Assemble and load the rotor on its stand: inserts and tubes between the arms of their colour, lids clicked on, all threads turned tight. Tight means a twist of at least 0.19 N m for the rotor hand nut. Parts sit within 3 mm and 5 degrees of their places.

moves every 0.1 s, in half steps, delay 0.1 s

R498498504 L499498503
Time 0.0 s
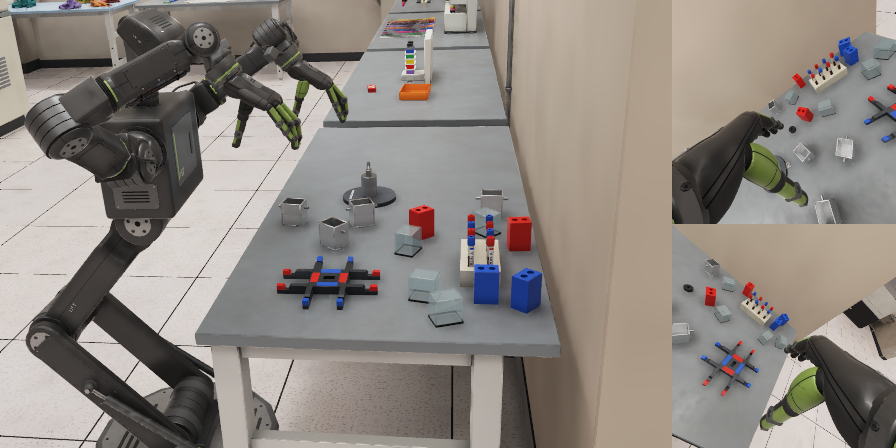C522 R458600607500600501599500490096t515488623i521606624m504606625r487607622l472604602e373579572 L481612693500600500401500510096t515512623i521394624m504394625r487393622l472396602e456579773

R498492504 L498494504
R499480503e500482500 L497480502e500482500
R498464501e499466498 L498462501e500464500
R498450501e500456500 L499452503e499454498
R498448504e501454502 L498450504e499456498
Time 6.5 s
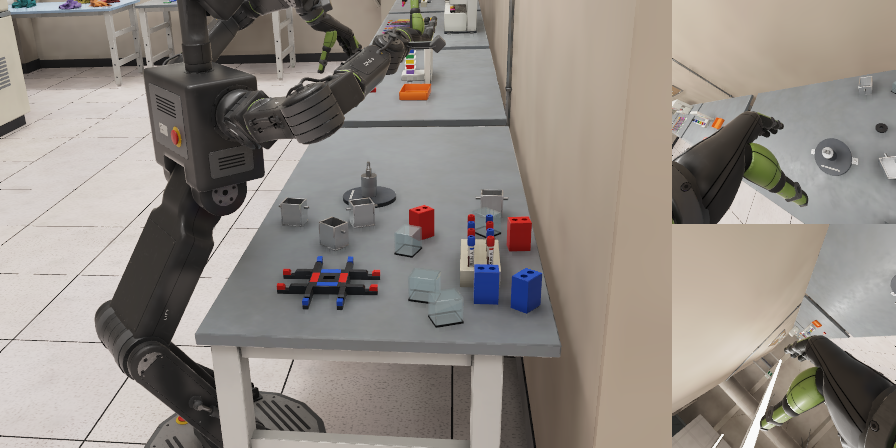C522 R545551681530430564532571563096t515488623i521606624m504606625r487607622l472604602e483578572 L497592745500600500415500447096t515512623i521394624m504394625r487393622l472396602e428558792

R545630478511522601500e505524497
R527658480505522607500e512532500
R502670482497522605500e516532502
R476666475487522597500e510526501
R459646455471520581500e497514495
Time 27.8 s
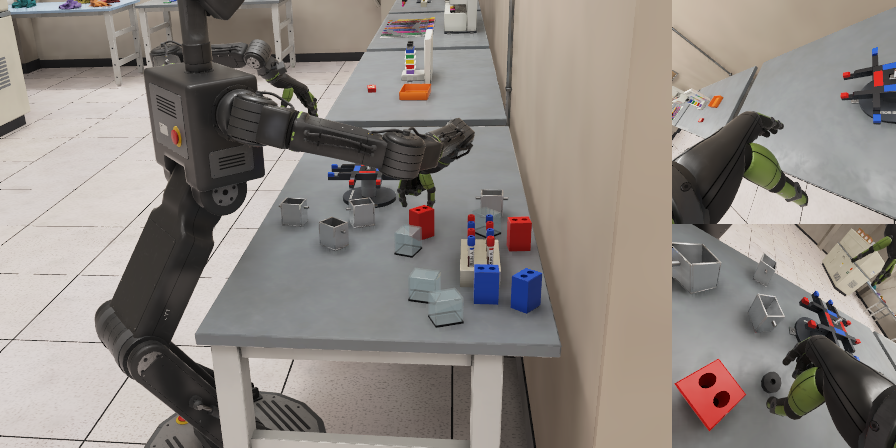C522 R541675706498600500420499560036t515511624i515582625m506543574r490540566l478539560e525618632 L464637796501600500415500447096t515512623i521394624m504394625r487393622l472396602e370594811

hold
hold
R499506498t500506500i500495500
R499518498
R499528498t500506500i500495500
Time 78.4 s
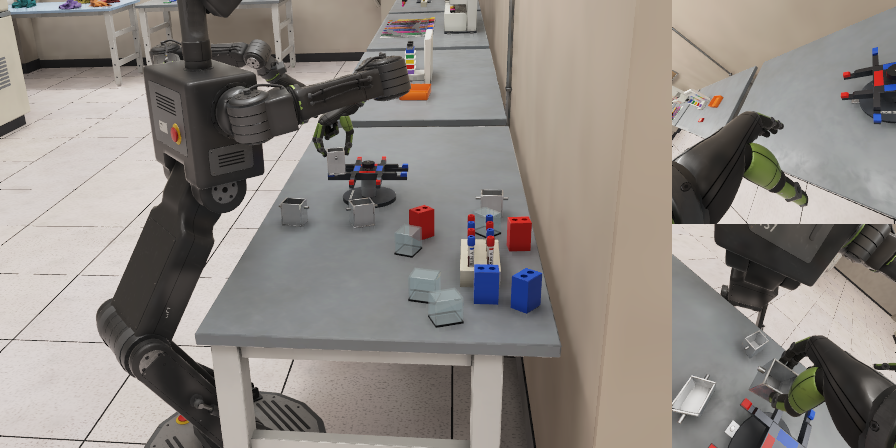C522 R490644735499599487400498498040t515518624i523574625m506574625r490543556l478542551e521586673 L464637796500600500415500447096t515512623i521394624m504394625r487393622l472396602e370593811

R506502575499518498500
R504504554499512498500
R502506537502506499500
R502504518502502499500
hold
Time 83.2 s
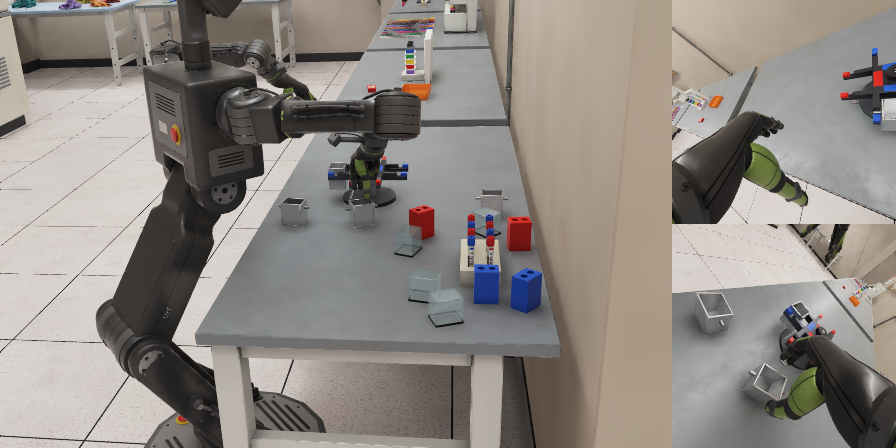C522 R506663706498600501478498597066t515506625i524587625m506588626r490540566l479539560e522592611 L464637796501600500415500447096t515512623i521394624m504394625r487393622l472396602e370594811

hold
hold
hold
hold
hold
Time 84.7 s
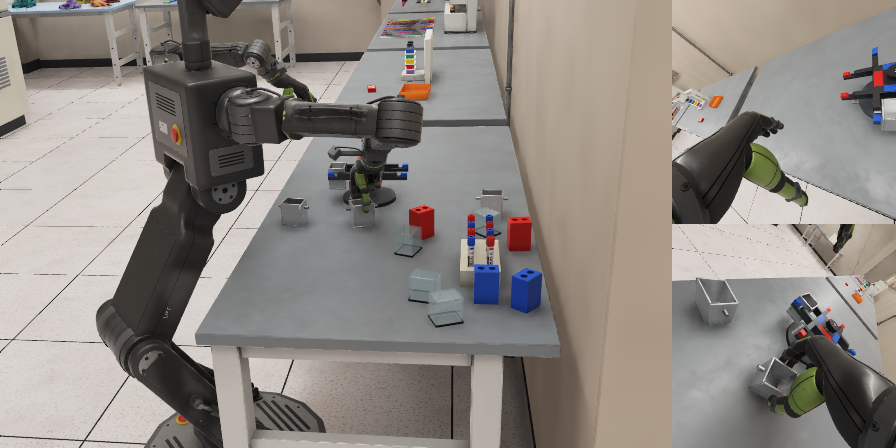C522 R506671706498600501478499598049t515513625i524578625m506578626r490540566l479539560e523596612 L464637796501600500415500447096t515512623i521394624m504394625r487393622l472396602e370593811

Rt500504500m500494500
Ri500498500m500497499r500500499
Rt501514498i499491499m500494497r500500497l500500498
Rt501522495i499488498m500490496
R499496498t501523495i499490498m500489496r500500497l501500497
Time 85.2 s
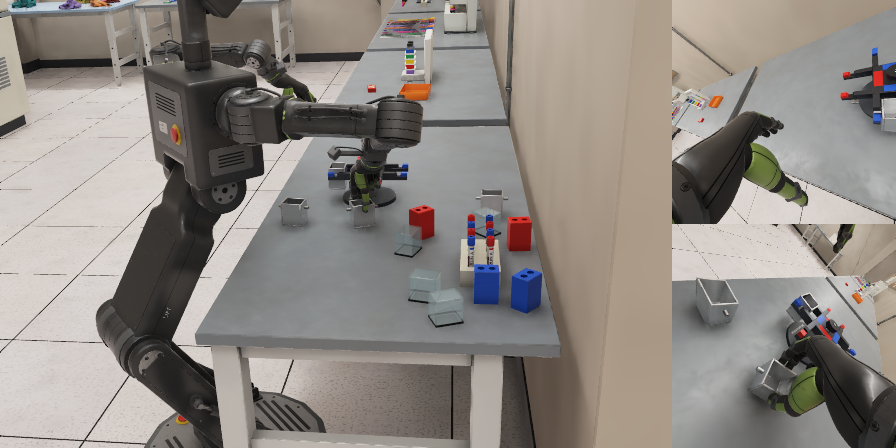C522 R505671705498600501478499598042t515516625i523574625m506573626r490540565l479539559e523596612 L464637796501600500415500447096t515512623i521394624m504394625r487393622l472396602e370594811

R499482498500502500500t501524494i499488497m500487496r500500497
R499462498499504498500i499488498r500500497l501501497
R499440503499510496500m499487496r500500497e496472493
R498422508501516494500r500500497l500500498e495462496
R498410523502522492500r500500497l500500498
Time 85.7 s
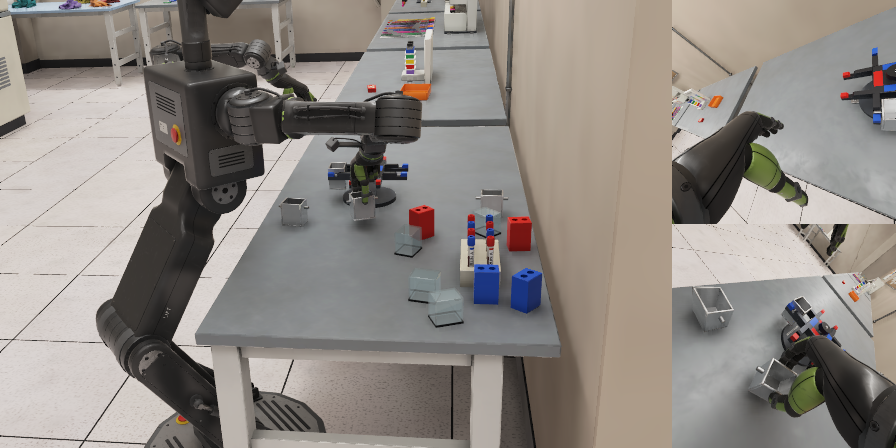C522 R506664706500600501482499598040t515518624i524573625m507573625r490540561l479540555e522592611 L464637796500600500415500447096t515512623i521394624m504394625r487393622l472396602e370594811

R501408538501528490500
R502430558501528490500r500501498l500501498
R503460574501524490500
R504482572500520493500
R503494563499516496500r499501499l500501499e513486578
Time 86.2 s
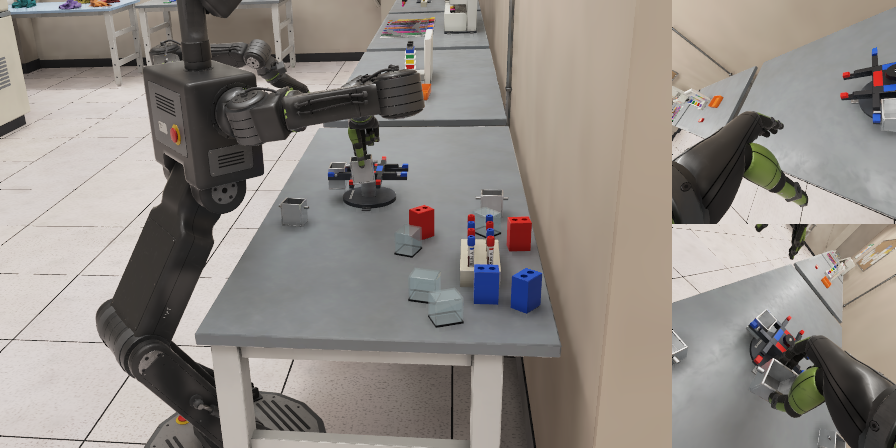C522 R506645718509600500505499600040t515518624i523573625m506573625r491541557l479540552e525582623 L464637796501600500415500447096t515512623i521394624m504394625r487393622l472396602e370593811

R502502544501510497500e507492558
R501506528501504497500
R500504512501502497500r500502499
hold
hold
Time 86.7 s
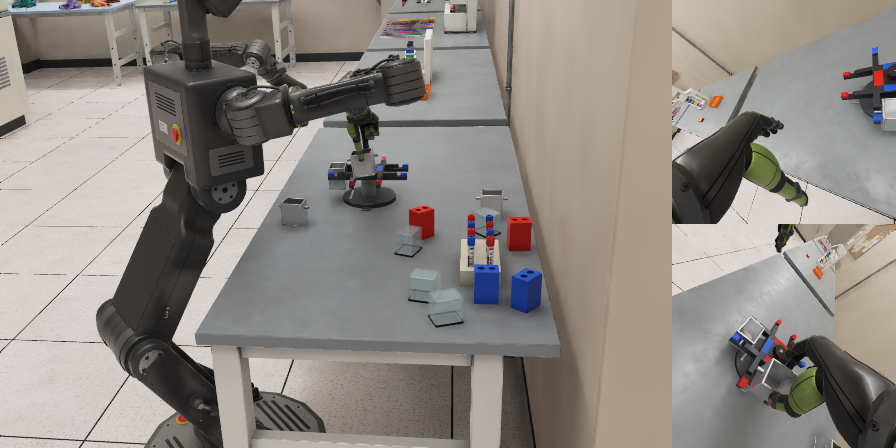C522 R507646730511599499514500599040t515518624i523573625m506573625r490542556l478541551e526581637 L464637796501600500415500447096t515512623i521394624m504394625r487393622l472396602e370593811

hold
hold
hold
hold
hold
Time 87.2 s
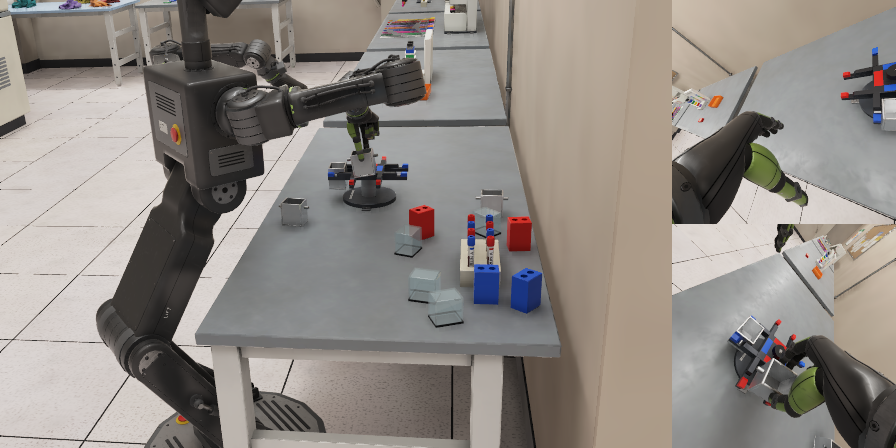C522 R507646730512599499514499599040t515518624i523573625m506573625r490543556l478541551e526581637 L464637796501600500415500447096t515512623i521394624m504394625r487393622l472396602e370593811

hold
R501504497504498502500
R502512499505498504500
R501512497
R498508497
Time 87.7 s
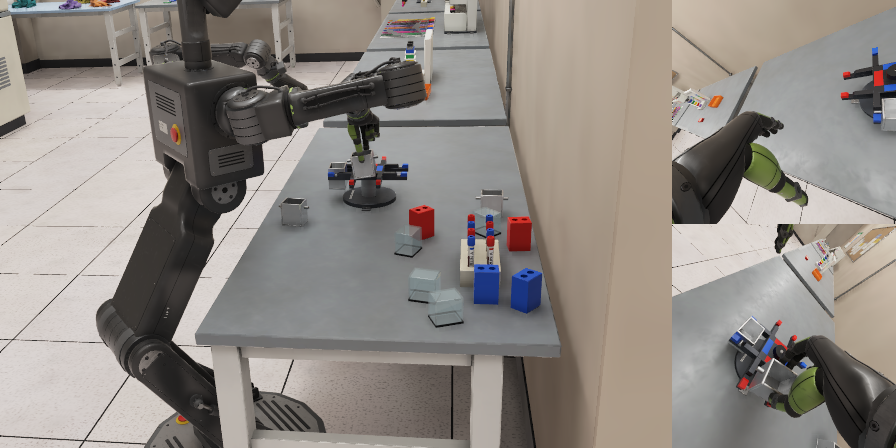C522 R507647730510599501513498599040t515518624i523573625m506573625r490543556l478541551e527583636 L464637796501600500415500447096t515512623i521394624m504394625r487393622l472396602e370593811

R496506498
R494504499502500503500
R501506497503500512500
R511510495504500521500
R513520494502500518500
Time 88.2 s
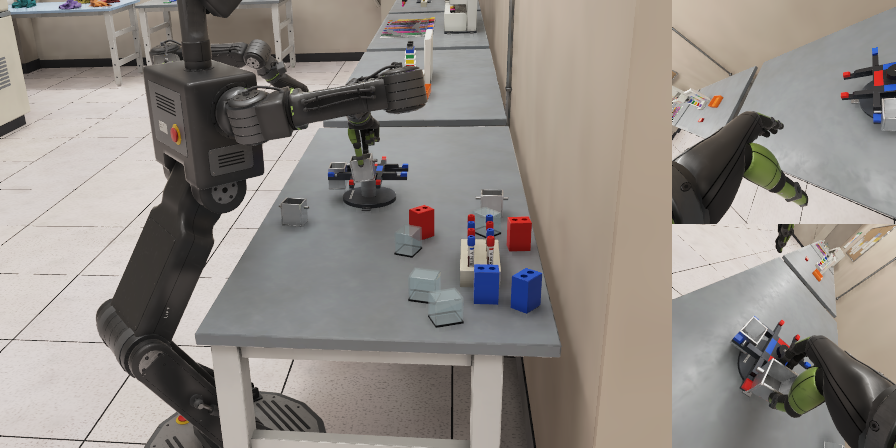C522 R507650730506600502513497599040t515518624i523573625m506573625r490543556l478541551e527585635 L464637796501600500415500447096t515512623i521394624m504394625r487393622l472396602e370593811

R509528496502500511500
R505534497
R502536496
R501532497e502514506
R499526498
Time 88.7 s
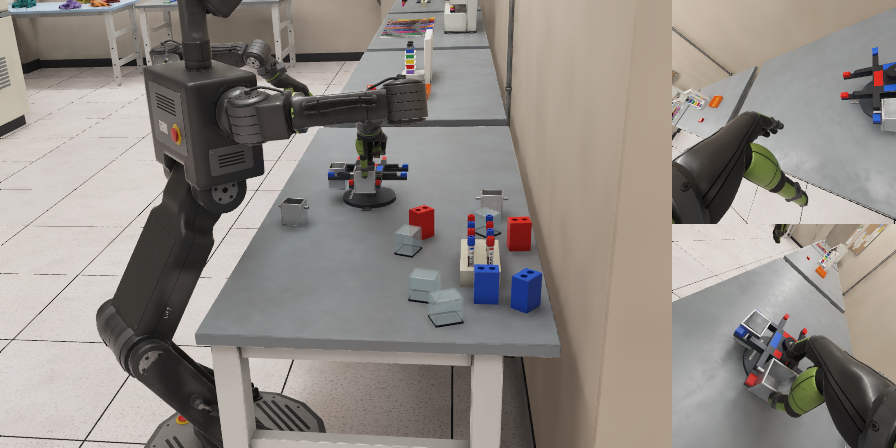C522 R509658730496600504514497599040t515518624i523573625m506573625r490543556l478541551e528591633 L464637796501600500415500447096t515512623i521394624m504394625r487393622l472396602e370593811

R499512498
R499502498
hold
hold
R498498497t501521496i499489498m500489497
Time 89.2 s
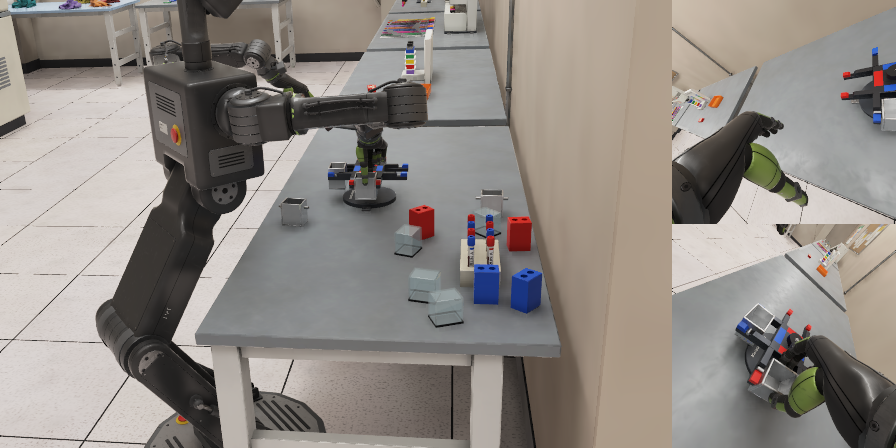C522 R509662730496600504514497599040t515518624i523573625m506573625r490543556l478541551e528592634 L464637796501600500415500447096t515512623i521394624m504394625r487393622l472396602e370594811

Rt501510499i500495499m500495499
Rt500499500i500501500m500501500
R499494498t500498500i500503500m500503500
R501480497t500496500i500505500m500504500
R509464496t500488500i500513500m500513500r500499502l500499502
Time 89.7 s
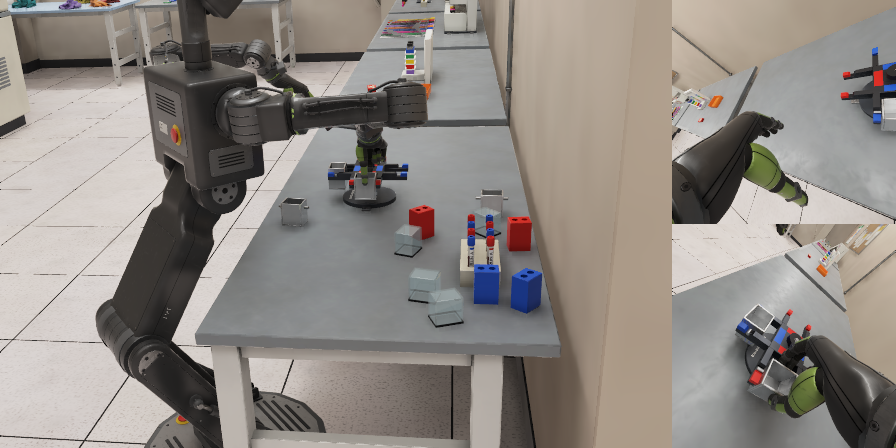C522 R509661730496600504514497599045t515515624i524576625m506575626r490543556l478541551e528592633 L464637796501600500415500447096t515512623i521394624m504394625r487393622l472396602e370594811

R537464488t500490500r500498506l500498505
R570472479500502500500t500495500i500507500r500499505l500499504
R597480473r500499503
R610488471497502499500r500498503l500500502
R615492471499502498500r500498504
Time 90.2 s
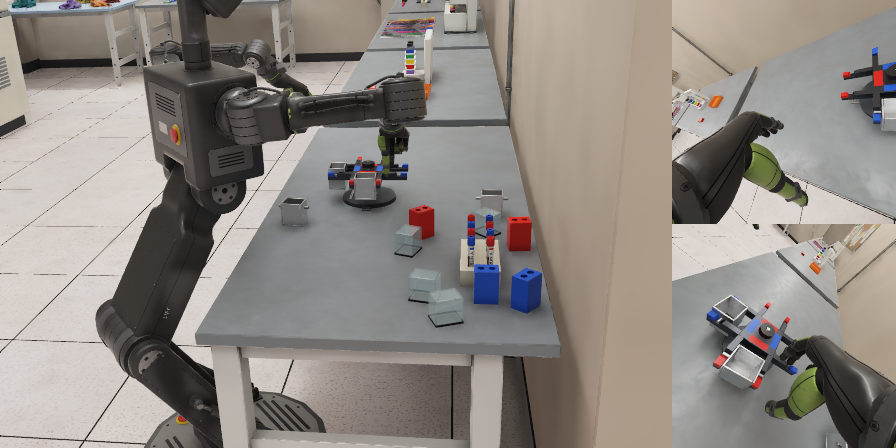C522 R527654726496600503515497599066t515506625i524587626m506588626r490541561l478540556e526588627 L464637796501600500415500447096t515512623i521394624m504394625r487393622l472396602e370594811

R615494468499502498500r500499503
R613496469499504498500l501500502e502512503
R613498469499504498500r500501502l501499503
R613504469r500501501l500500502
R612508470498502497500l500500501
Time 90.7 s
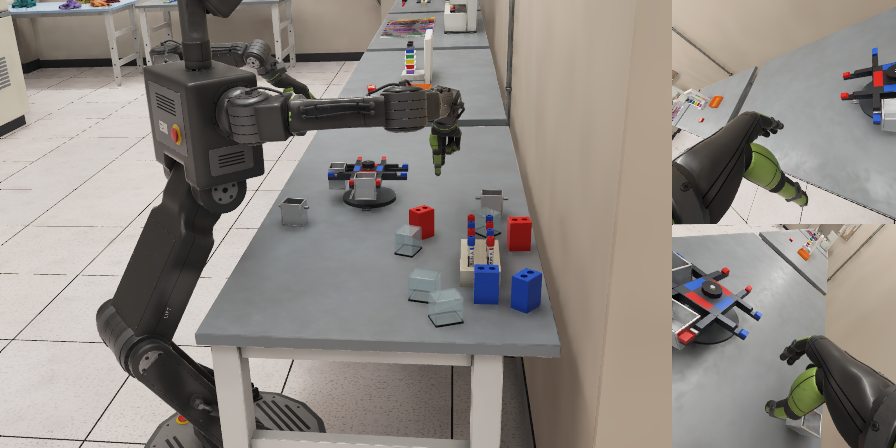C522 R559653719497600502518498598066t515506625i524587626m506588626r490540566l479539559e527592626 L464637796501600500415500447096t515512623i521394624m504394625r487393622l472396602e370593811

R606510472
R598514474499502498500
R581522478499502498500
R563528483
R542532487
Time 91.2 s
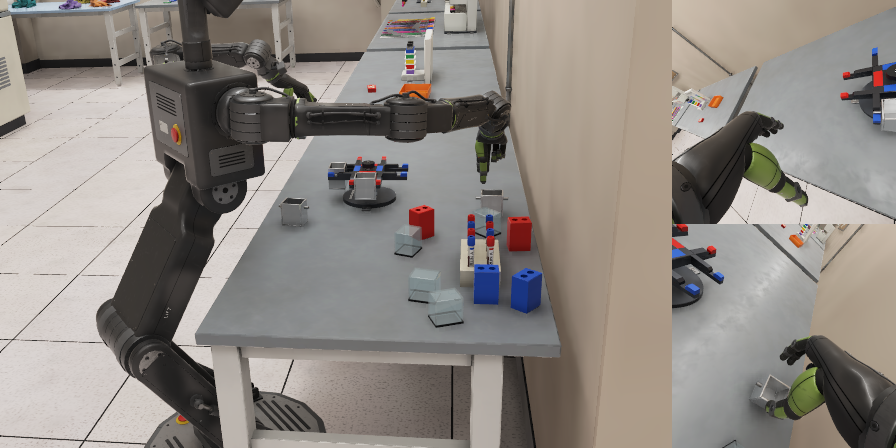C522 R586659713497600501519499598066t515506625i524587626m506588626r490540566l478539560e528601639 L464637796500600500415500447096t515512623i521394624m504394625r487393622l472396602e370593810

R522532490
R507518493499502498500
hold
hold
hold
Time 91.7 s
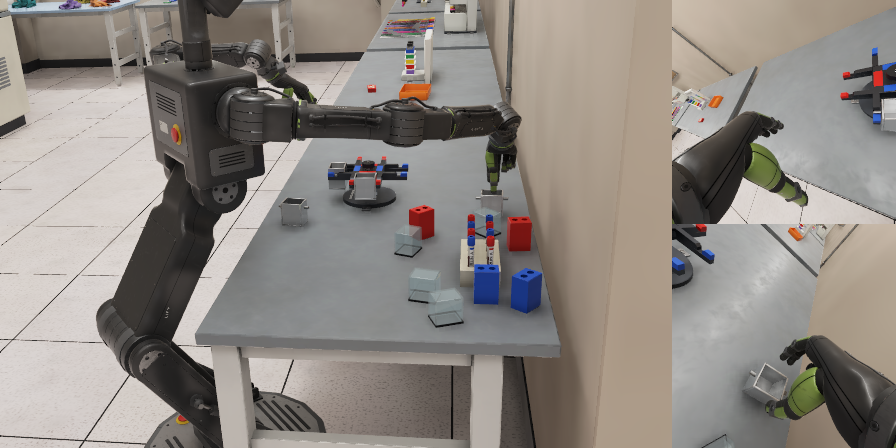C522 R590664711498600501520499598066t515506625i524587626m506588626r490540566l478539560e528605646 L464637796501600500415500447096t515512623i521394624m504394625r487393622l472396602e370593810

hold
hold
R497498499
hold
hold
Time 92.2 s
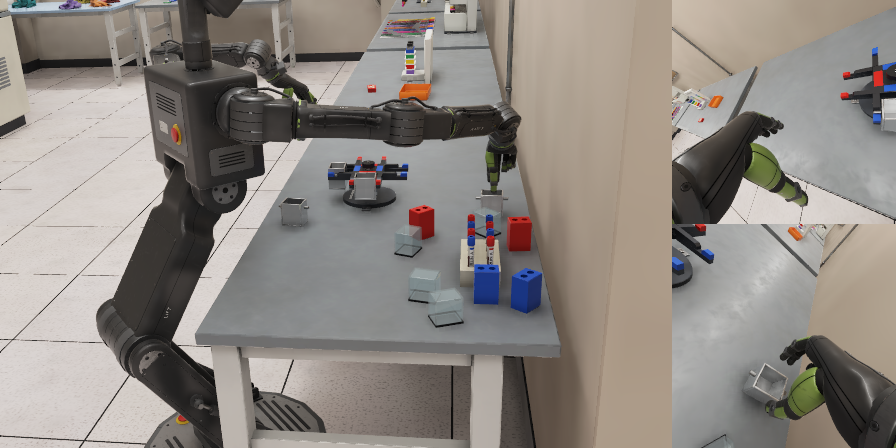C522 R591664711498600501520499598066t515506625i524587626m506588626r490540566l478539560e528605646 L464637796501600500415500447096t515512623i521394624m504394625r487393622l472396602e370593810

R497500499t500501500m500499500
R496510498t500504500i500496500m500495500
R496522498
R496530498t500504500i500496500m500495500
R496532498t500504500i500496500m500495500
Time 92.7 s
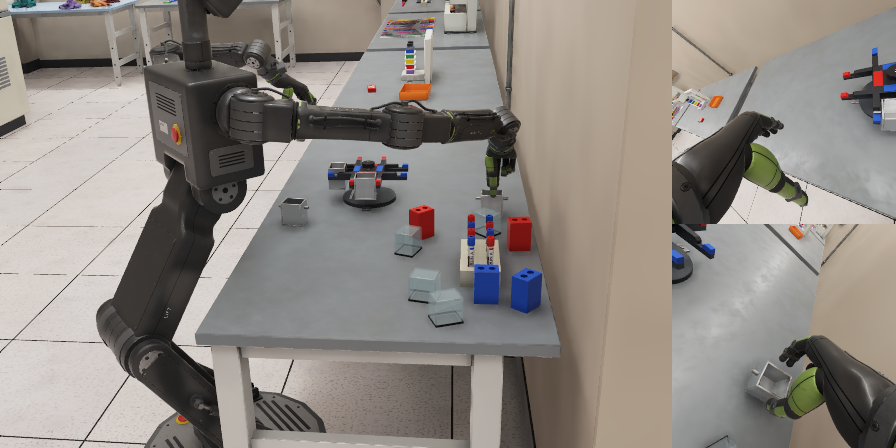C522 R590668711498600501520500598059t515509625i524584626m506583626r490540566l478539560e527607647 L464637796501600500415500447096t515512623i521394624m504394625r487393622l472396602e370593810

R498520497t500504500i500495500m500495500
R497506499t500504500i500495500m500495500
Rt500504500i500495500m500494500
Rt500504500i500495500m500494500
Rt500504500i500494500m500494500
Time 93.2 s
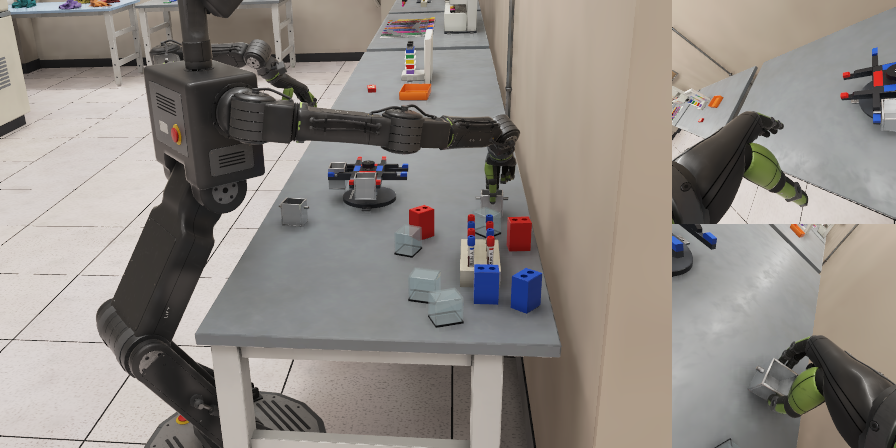C522 R590672712498600501520499598046t515515625i524577626m506575626r490540566l478539560e527610648 L464637796501600500415500447096t515512623i521394624m504394625r487393622l472396602e370593810

Rt500499500i500494500m500499500
Rt500501500i500499500m500498500
R498498497t501511499i500496499m500495498r500500499l501500499
Rt501521496i499493498m500491497r500500497l501500497
R498494497500502500500t502525495i499489498m500489496
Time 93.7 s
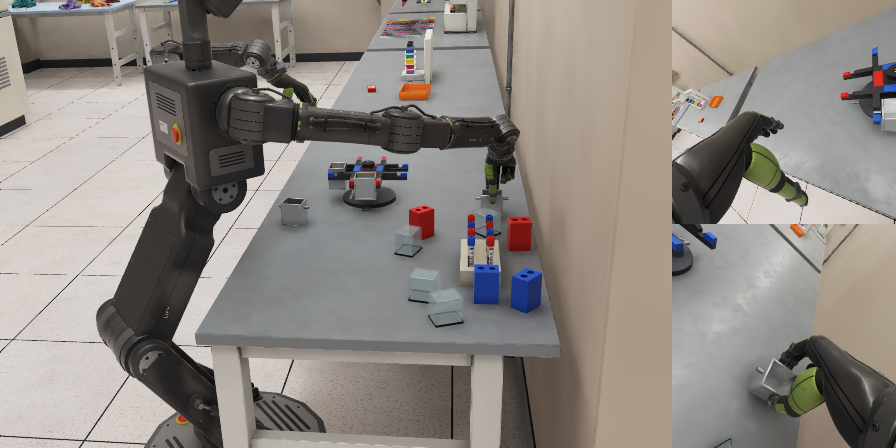C522 R590672711498600501520500598042t515516625i524573626m506572626r490540565l479539559e527610648 L464637796501600500415500447096t515512623i521394624m504394625r487393622l472396602e370593810

R496478498500504500500i499489498r500500497l500500497e502482489
R496458501500510500500t501524495i499487498m499487496r500500497e505468478
R491434504501522502500i499488497r500500497l500500498e506456462
R480416510501532502500r500500497l501501498e504438452 Le504502502
R466414517501542502500e499420458
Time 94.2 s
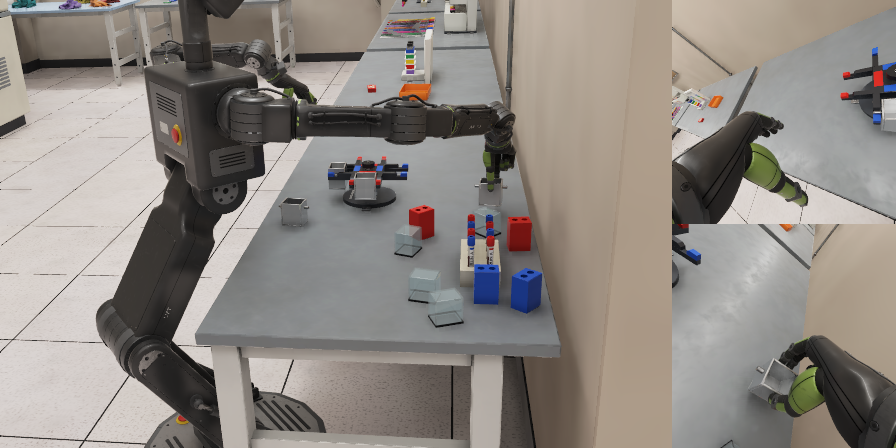C522 R589662712497600501532500595040t515517625i524572626m506572625r490540560l479540555e528603642 L464637796500600500415500447096t515512623i521394624m504394625r487393622l472396602e370594810

R452420529502550503500t502525494r500501497l500501498e494412468 Le503494501
R441440534503552505500e491418487
R439454538505550504500
R436472537503550508500r499501499l500501498e490446518
R432478542504552507500e495470525
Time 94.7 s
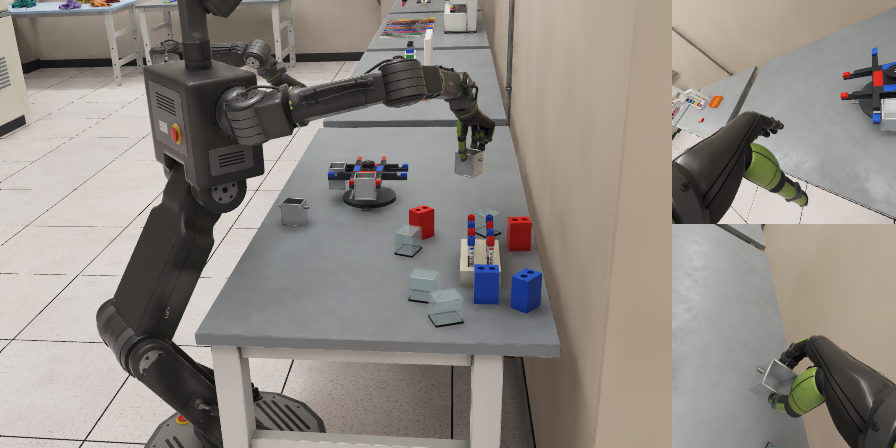C522 R575645721495600505571500571040t515517624i524572625m506572625r490541557l479541552e526581634 L464637796501600500415500447096t515512623i521394624m504394625r487393622l472396602e370593810

R429486544505554504500e501494531
R422490549505556504500r500501499e502498547
R416494550507562503500e496486572
R412496555506562501500e490482590
R412498555506556501500e484486596
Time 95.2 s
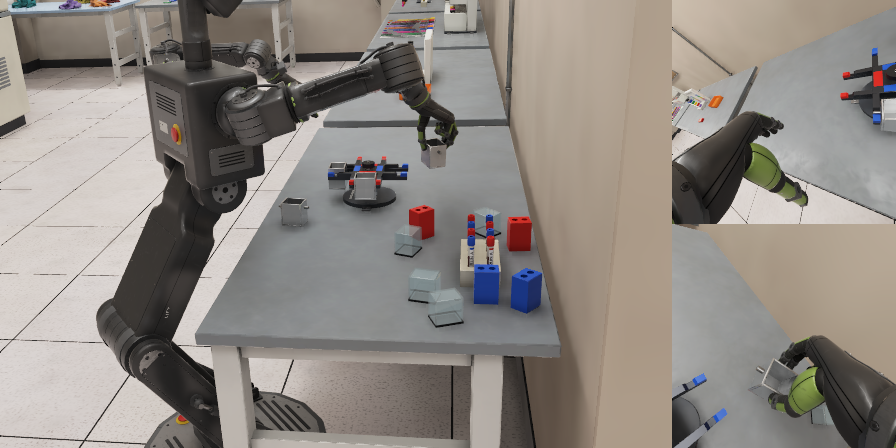C522 R553643734496599511597501525040t515517624i524572625m506572625r490542556l478542551e525575645 L464637796500600500415500447096t515512623i521394624m504394625r487393622l472396602e370593810

R417502549506548501500e481492591
R431504540504538502500
R448508529504528502500
R464512518503516501500
R479510509500508500500
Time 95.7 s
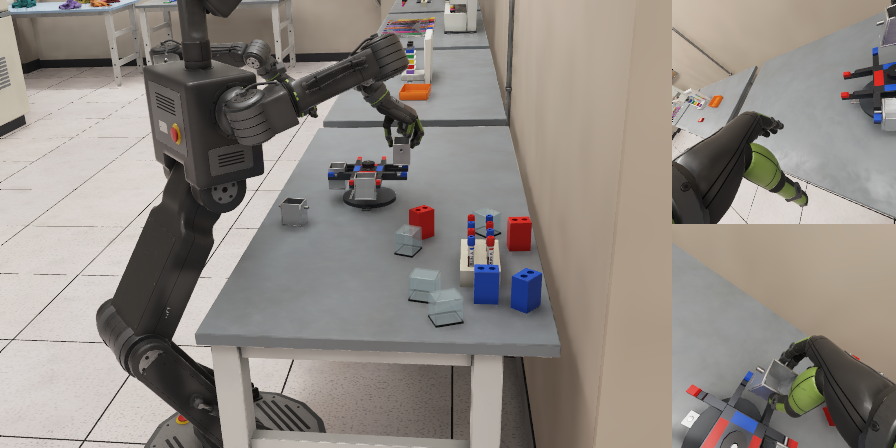C522 R535645746500599515599502488040t515517624i524572625m506572625r490542556l478542551e520574667 L464637796501600500415500447096t515512623i521394624m504394625r487393622l472396602e370593811

hold
hold
hold
R502504496503500501500
R503510493
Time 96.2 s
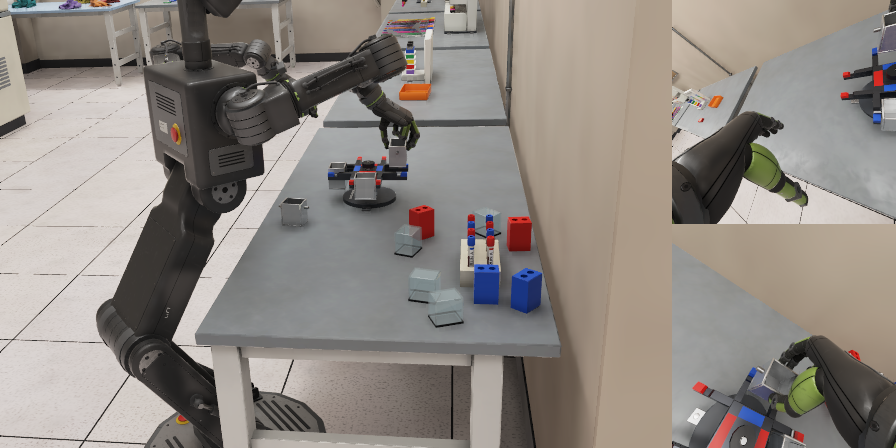C522 R533646747500599515599502486040t515517624i524572625m506572625r490542556l478542551e519575671 L464637796501600500415500447096t515512623i521394624m504394625r487393622l472396602e370593811

R503512493502500499500
R501508494
R498506494
R497504492496500501500
R500506500487500502500
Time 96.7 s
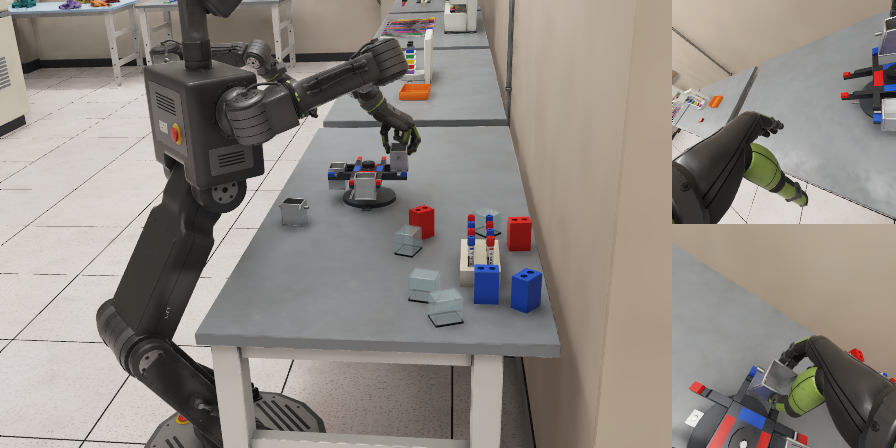C522 R533650746501599516599501486040t515517624i524572625m506572625r490542556l478542551e520577670 L464637796501600500415500447096t515512623i521394624m504394625r487393622l472396602e370593811

R501508509481500503500
R500518512482500502500
R500528507488500500500e487514532
R499534503
R499534498
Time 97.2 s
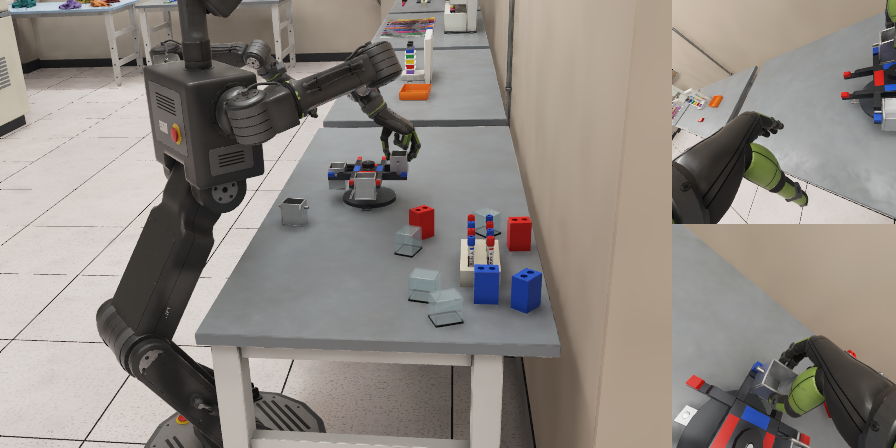C522 R534656748499600502599501486040t515517624i524572625m506572625r490542556l478542551e517579678 L464637796501600500415500447096t515512623i521394624m504394625r487393622l472396602e370593810

R499532496
R501526497
R499512498
R499502498
hold
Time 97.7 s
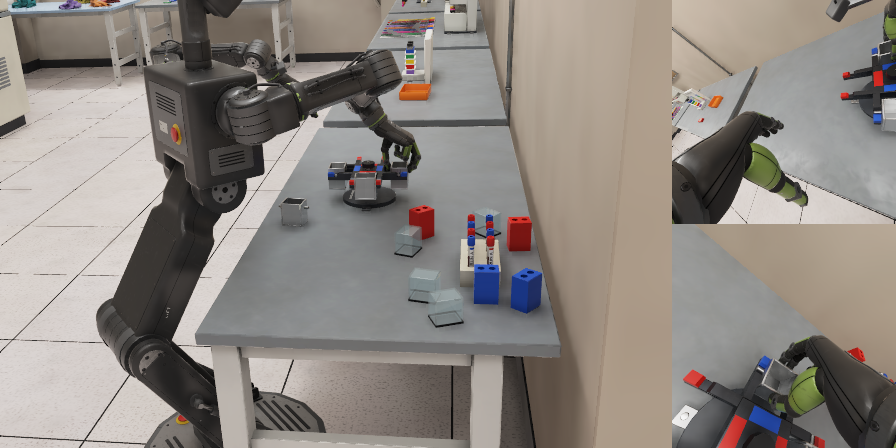C522 R534663748499600502599501486040t515517624i524572625m506572625r490542556l478542551e517584680 L464637796501600500415500447096t515512623i521394624m504394625r487393622l472396602e370593811

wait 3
Rt501513498i499494499m500494498
Rt500501500i500499500m500499500
R499496496t500498500i500502500m500502500
R499492496t500496500i500504500m500504500
R498478497t500491500i500512500m500512500r500499502l500499501
R502464492t500487500i500515500m500515500r500497503l501497503
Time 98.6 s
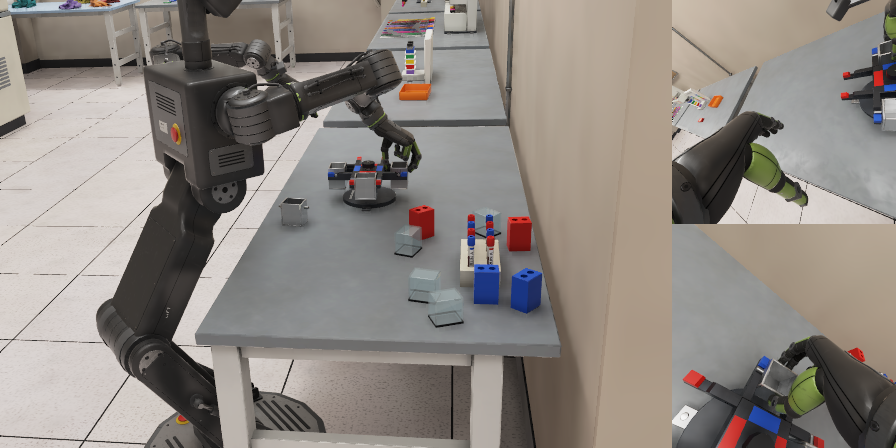C522 R534662748499600502599501486046t515514624i524575625m506575626r490542556l478542551e517584679 L464637796501600500415500447096t515512623i521394624m504394625r487393622l472396602e370593810

R518460469t500493500i500511500r500499506l501498505e509472470
R537464443r500499504e518472447
R552478418500498500500m500501500r500500503l500500502e525478424
R562490405r500500502l500500503e526486409
R566496400500498500500t500501500r500500502e523494404
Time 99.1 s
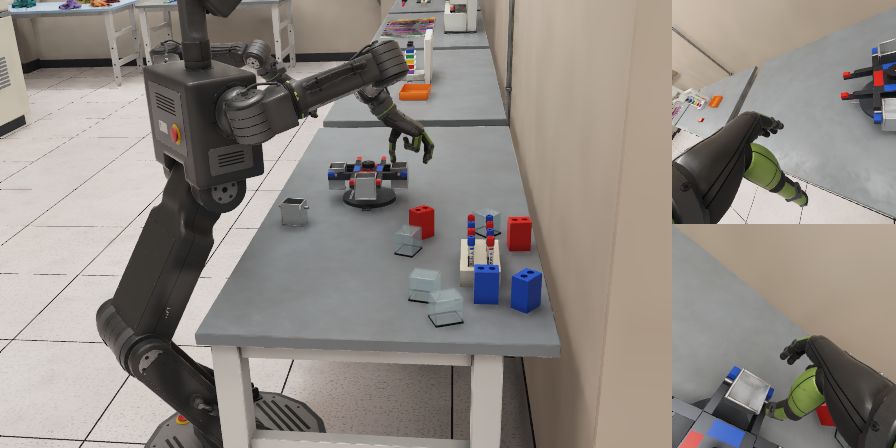C522 R541654737500600502599501486070t515504624i524589626m506589626r490540562l479539556e521577667 L464637796501600500415500447096t515512623i521394624m504394625r487393622l472396602e370593811

R565498398498496501500r500500502l500500503e517498405
R563498399498496501500r500500502e510498405
R564498401500496500500r500500502e504502407
R566498400e501514406
R566498400500498500500e498530406
